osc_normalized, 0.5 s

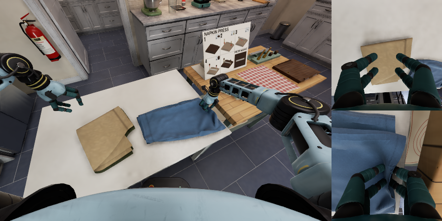R 570 -266 22, 0 0 -100, 42 -91 0, 0, tips 19 -10 129, 19 6 128, -19 8 129, -19 -7 128. L 456 437 201, 10 -15 -98, 57 -81 18, 38, tips 19 27 131, 19 -27 131, -19 -27 131, -19 27 131. Base. Head 0 54. Camera 127 1 612, 58 0 -81, 0 -100 0

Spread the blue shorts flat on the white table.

[0.005, -0.014, -0.002, 0.000, 0.000, 0.000, 1.00, 0.000, -0.134, 0.071, 0.000, 0.195, 0.125, 0.000, 0.188, 0.121, 0.000, -0.188, 0.121, 0.000, 0.000, 0.000, 0.000, 0.000, 0.000, 0.32, 0.000, 0.000, 0.000, 0.000, 0.000, 0.000, 0.000, 0.000, 0.000, 0.000, 0.000, 0.000, 0.000, 0.000, 0.000, 0.000, 0.000]
